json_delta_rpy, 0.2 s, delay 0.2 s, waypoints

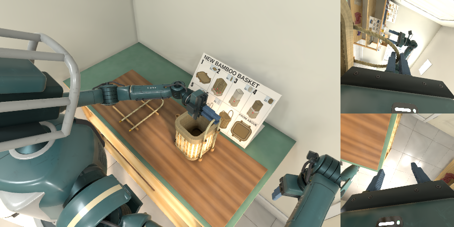R 476 -510 233, 1 1 -100, 58 -82 0, 73. L 523 -179 281, -7 -100 3, 13 2 99, 10. Base. Camera 75 -399 901, 43 45 -78, 72 -70 0

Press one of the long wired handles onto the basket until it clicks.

{"right": {"position": {"x": 1.3, "y": -0.4, "z": -0.8}, "rotation": {"roll": 0.0, "pitch": 0.1, "yaw": 0.0}}, "left": {"position": {"x": 0.1, "y": 1.1, "z": 5.3}, "rotation": {"roll": 2.0, "pitch": 0.2, "yaw": -0.2}, "grip": 0.00}, "base": {"forward": 0.0, "left": 0.4, "turn_left": 0.0}}
